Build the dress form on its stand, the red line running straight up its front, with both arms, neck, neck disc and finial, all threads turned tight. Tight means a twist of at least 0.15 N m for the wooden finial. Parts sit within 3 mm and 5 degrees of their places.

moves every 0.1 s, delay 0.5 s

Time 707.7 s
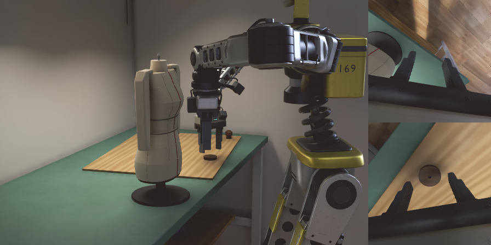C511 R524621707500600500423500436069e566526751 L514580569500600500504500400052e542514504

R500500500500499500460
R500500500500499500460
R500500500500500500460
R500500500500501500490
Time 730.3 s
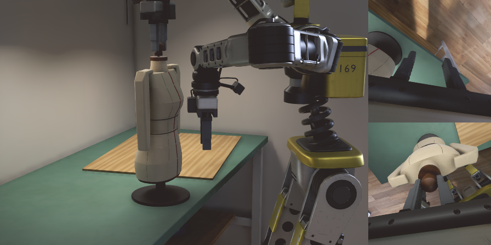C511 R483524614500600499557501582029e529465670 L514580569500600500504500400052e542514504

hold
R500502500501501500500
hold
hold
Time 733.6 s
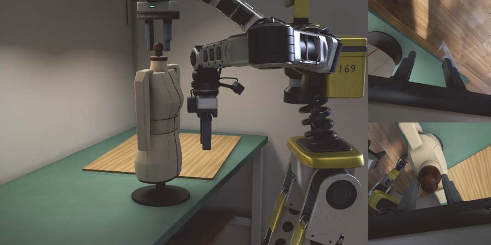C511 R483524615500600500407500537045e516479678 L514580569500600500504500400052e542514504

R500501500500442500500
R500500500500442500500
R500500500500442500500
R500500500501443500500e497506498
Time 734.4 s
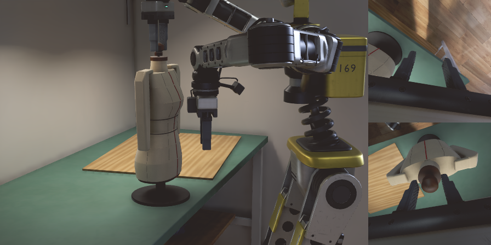C511 R483524615500600500481500402045e511488679 L514580569500600500504500400052e542514504

hold
hold
R500500500500501500470
R500500500500502500500
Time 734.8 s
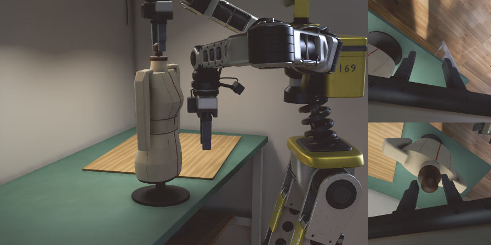C511 R483524615500600500541500409045e510488679 L514580569500600500504500400052e542514504

R500501500500513500500
R500501500500528500500e504493500
R500502500500541500500
R500502500500551500500
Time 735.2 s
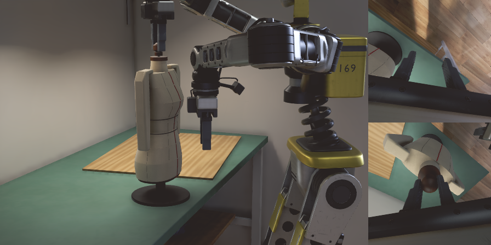C511 R483524614500600500542500409029e510488679 L514580569500600500504500400052e542514504

R500502500500556500500
R500502500500556500500
R500502500500556499500e506490499
R500502500500557499500
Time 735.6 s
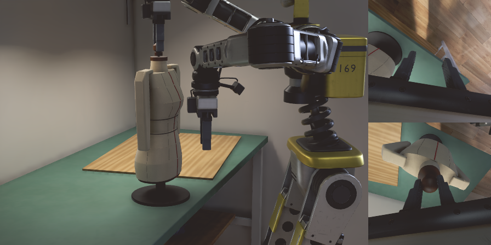C511 R483524614500600500505500400029e512486679 L514580569500600500504500400052e542514504

R500502500500557500500
R500502500500556500500
R500502500500556500500e508489498
R500503500500557500500
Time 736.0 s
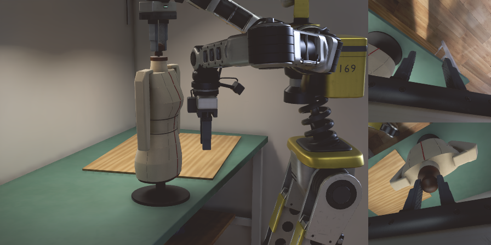C511 R483524614500600500429500430029e514482678 L514580569500600500504500400052e542514504

R500503500500557500500
R500503500500556499500e509489496
R500503500500556499500
R501503500500557500500
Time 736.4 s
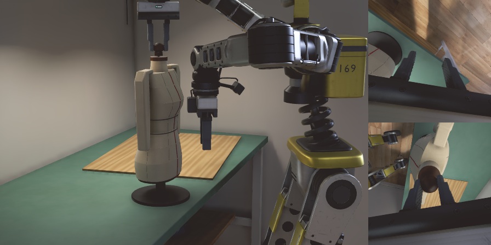C511 R483524614500600500400500509029e517478678 L514580569500600500504500400052e542514504

R501503500500557500500
R500503500500556499500
R500503500500556499500e512489490
R501503500501556500500
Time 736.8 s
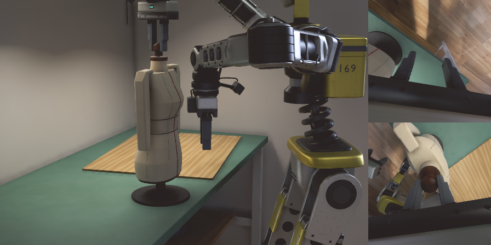C511 R483524614500600499442500581029e521473676 L514580569500600500504500400052e542514504

R501503500501556500500
R500503500500557500500e506495494
R500503500500557500500e500499499
R500503500500556500500
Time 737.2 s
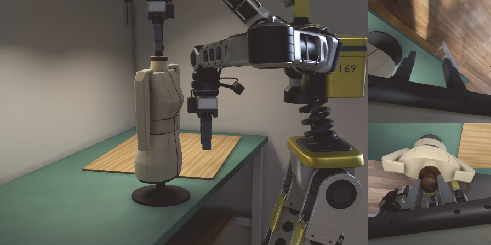C511 R483524615500600499524501597029e526468673 L514580569500600500504500400052e542514504

R500503500500549500500
R500503500500541500500
R500503500500525500500
R500503500500509500500
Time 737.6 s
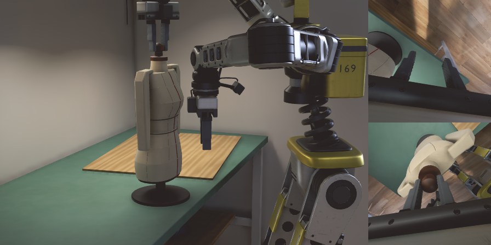C511 R483524615499600500589501545029e529466671 L514580569500600500504500400052e542514504

hold
hold
R500500500500500500500
hold
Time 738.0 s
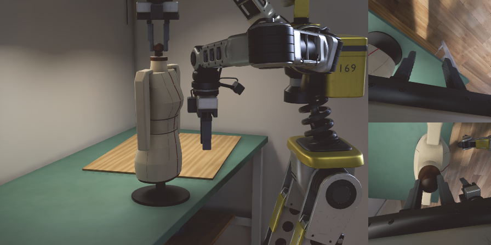C511 R483524615500600500599500487029e532463668 L514580569500600500504500400052e542514504

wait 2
R500500500500499500516
hold
R500500500500500500500
hold
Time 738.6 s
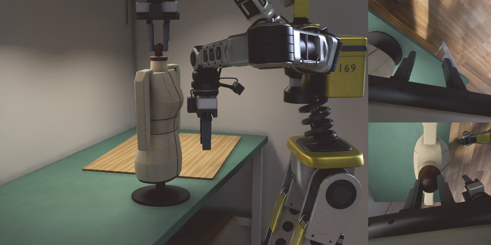C511 R483524615500600500599500485029e532463668 L514580569500600500504500400052e542514504

R500500500500497500500
R500500500500483500500
R500501500500468500500e486510511
R500501500500455500500
R500500500500447500500
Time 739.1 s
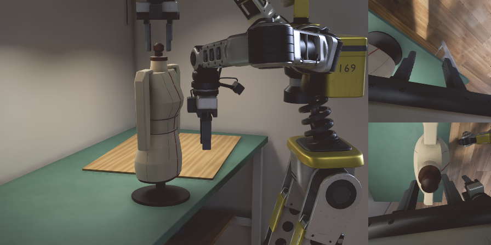C511 R483524615500600500599500486045e532463668 L514580569500600500504500400052e542514504

R500500500501445500500
R500500500500444500500
R500500500500444500500
R500500500500444500500
